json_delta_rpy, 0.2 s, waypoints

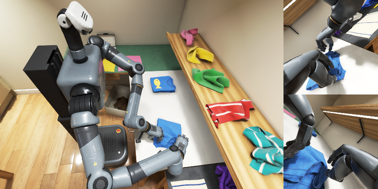R 560 -290 870, 29 35 -89, 57 69 46, 19, tips 17 30 123, 25 65 124, 6 65 124, -14 63 121. L 417 -254 870, 9 -1 -100, -99 14 -9, 22, tips 17 -27 123, 25 -66 124, 6 -66 124, -14 -66 121. Base. Camera 240 -573 1721, 13 63 -77, 99 -14 5

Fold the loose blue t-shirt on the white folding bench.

{"right": {"position": {"x": 0.4, "y": -1.2, "z": 3.2}, "rotation": {"roll": -0.4, "pitch": 0.5, "yaw": 0.5}, "grip": 0.23, "thumb": {"thumb_x": 0.0, "thumb_y": -1.4, "thumb_z": 0.1}, "index": {"index_x": -0.3, "index_y": 0.5, "index_z": 0.1}, "middle": {"middle_x": 0.0, "middle_y": 1.3, "middle_z": 0.1}, "ring": {"ring_x": -0.7, "ring_y": 2.7, "ring_z": 0.0}}, "left": {"position": {"x": 0.2, "y": 0.5, "z": 3.8}, "rotation": {"roll": -0.1, "pitch": 0.7, "yaw": 0.7}, "thumb": {"thumb_x": -0.1, "thumb_y": -0.1, "thumb_z": 0.0}, "index": {"index_x": -0.3, "index_y": 0.3, "index_z": 0.6}, "middle": {"middle_x": 0.0, "middle_y": -0.5, "middle_z": 0.1}, "ring": {"ring_x": 0.2, "ring_y": 0.5, "ring_z": 0.3}}}
